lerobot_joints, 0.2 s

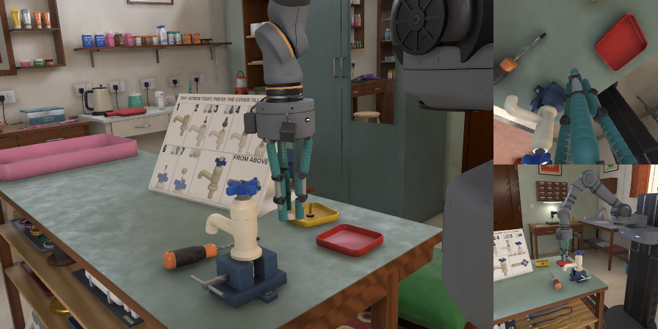R joints -1 19 43 108 -9 34 -25, 558 -105 89, -2 0 -100, -1 -100 0, 20. Torso joints 809. Base. Camera 24 435 365, 75 -62 -24, -65 -76 -6
{"j1.pos": -1.4, "j2.pos": 18.9, "j3.pos": 43.1, "j4.pos": 108.4, "j5.pos": -9.3, "j6.pos": 34.2, "j7.pos": -25.4, "grip.pos": 15, "t1.pos": 809.1, "forward.pos": 0.0, "left.pos": 0.0, "turn_left.pos": 0.0}

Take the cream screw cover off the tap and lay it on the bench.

{"j1.pos": -0.9, "j2.pos": 19.6, "j3.pos": 50.4, "j4.pos": 106.8, "j5.pos": -7.6, "j6.pos": 26.8, "j7.pos": -24.5, "grip.pos": 8, "t1.pos": 809.1, "forward.pos": 0.0, "left.pos": 0.0, "turn_left.pos": 0.0}
